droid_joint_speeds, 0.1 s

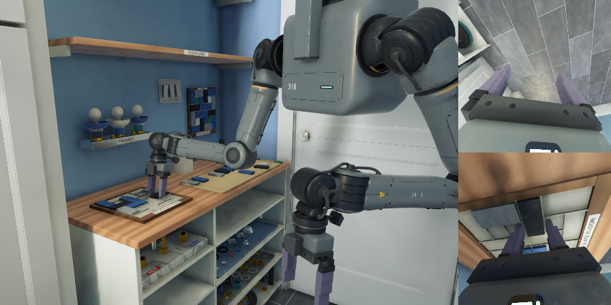R joints 14 3 60 88 -12 -98 -79, 358 -578 29, 13 8 -99, -52 85 0, 45. L joints -28 16 -16 131 12 -95 9, 268 218 55, 9 5 -99, 2 100 5, 94. Torso joints 535. Base. Camera 677 685 465, -45 -87 -21, -89 46 0

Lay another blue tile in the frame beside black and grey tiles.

[0.04, -0.01, 0.01, 0.14, -0.01, -0.16, 0.00, 0.46, 0.01, 0.00, 0.00, 0.00, 0.00, 0.00, 0.00, 0.00, 0.001, 0.000, 0.000, 0.00]
